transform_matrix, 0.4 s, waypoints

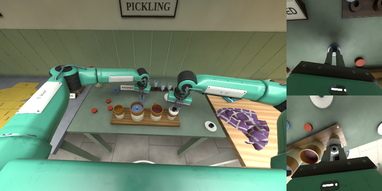R 456 -169 120, 1 0 -100, -23 -97 0, 25. L 614 26 28, 0 0 -100, -23 -97 0, 13. Base. Camera 132 2 589, 67 2 -74, 3 -100 0
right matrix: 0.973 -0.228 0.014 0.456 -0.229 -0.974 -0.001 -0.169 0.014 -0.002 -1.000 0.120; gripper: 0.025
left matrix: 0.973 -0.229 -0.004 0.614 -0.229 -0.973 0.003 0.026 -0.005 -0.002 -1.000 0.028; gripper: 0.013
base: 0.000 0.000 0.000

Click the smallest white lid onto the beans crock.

right matrix: 0.975 -0.223 0.007 0.456 -0.223 -0.975 -0.004 -0.169 0.008 0.003 -1.000 0.122; gripper: 0.018
left matrix: 0.971 -0.238 -0.004 0.615 -0.238 -0.971 -0.004 0.026 -0.003 0.005 -1.000 0.027; gripper: 0.009
